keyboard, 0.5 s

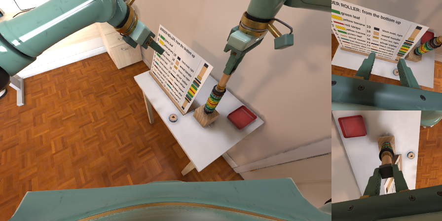R 218 284 343, 0 100 0, -78 0 -63, 25. L -35 262 432, 53 76 37, 57 0 -82, 48. Base. Camera 1331, 0 85 53, 100 0 0

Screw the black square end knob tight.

R> z17
